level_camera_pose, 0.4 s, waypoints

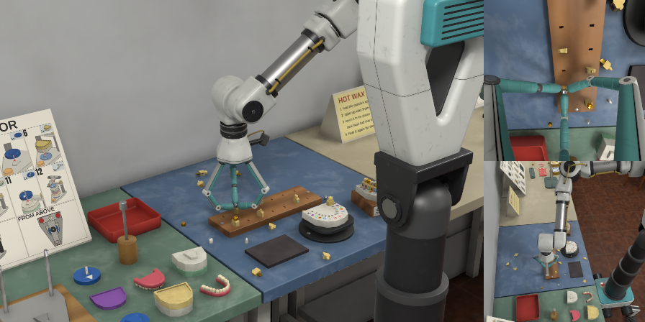R -23 861 1576, 1 100 0, 6 0 -100, 13, tips 0 -14 167, 11 6 167, -11 6 167. Base. Camera 869, 0 42 91, 100 1 0
R494715644501600500506500400013t500500500i500500500m500500500 B500500500

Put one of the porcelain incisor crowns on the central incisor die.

R494714644501600500506500400017t500499500i502501500m498501500
